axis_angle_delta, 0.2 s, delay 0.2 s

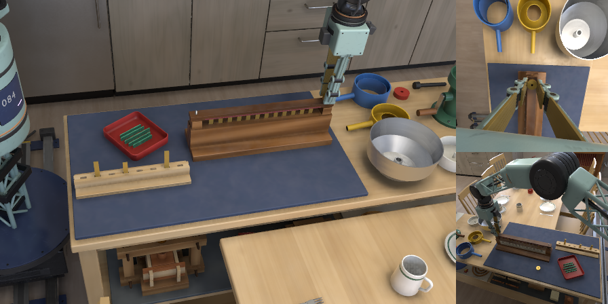R 1032 221 164, 0 0 -100, 41 -91 0, 27. Base. Camera 1019 -1042 1081, -14 70 -69, 96 27 8

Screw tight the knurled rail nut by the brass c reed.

position: 0.0 0.0 0.0; rotation: -0.04 -0.06 -1.00 0.1; gripper: 4.2
